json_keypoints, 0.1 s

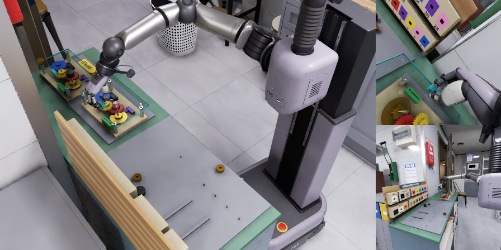R 604 -325 121, -3 -1 -100, 98 19 -3, 6, tips 13 29 104, 20 48 105, 5 48 104, -9 37 46. Base. Camera 845 648 1054, -35 -58 -74, -85 52 0
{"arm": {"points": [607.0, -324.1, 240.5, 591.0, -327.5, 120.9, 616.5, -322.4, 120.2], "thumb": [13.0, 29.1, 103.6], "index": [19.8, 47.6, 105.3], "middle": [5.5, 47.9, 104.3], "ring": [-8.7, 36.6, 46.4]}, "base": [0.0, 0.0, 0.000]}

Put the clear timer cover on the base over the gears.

{"arm": {"points": [607.7, -354.9, 236.8, 593.1, -357.9, 117.3, 612.7, -354.0, 116.5], "thumb": [21.8, 74.7, 67.5], "index": [13.9, 19.1, 87.8], "middle": [3.2, 25.6, 90.1], "ring": [-8.6, 36.2, 46.8]}, "base": [0.0, -0.1, 0.000]}
